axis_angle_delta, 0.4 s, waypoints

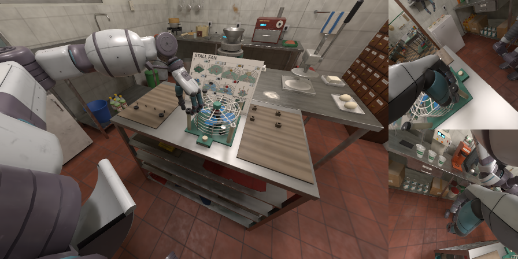R 620 -439 284, 0 0 -100, -100 9 0, 36, tips 21 30 153, 30 86 155, 6 86 155. L 543 422 144, -1 1 -100, -18 98 1, 34, tips 21 -31 153, 29 -85 154, 6 -85 155. Base. Head 45 45. Camera 216 58 494, 50 50 -70, 71 -71 0

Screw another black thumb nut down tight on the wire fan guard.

right position: 0.0 0.0 0.0; rotation: -0.98 -0.10 0.17 0.1; gripper: 3.6; thumb: -0.1 0.0 0.0; index: 0.0 0.0 0.0; middle: 0.0 0.0 0.0
left position: 0.0 -0.2 0.0; rotation: -0.01 -0.01 1.00 39.5; gripper: 3.4; thumb: 0.0 0.0 0.0; index: 0.0 0.0 0.0; middle: 0.0 0.0 0.0
base: 0.0 0.0 0.0
head: -0.1 0.0
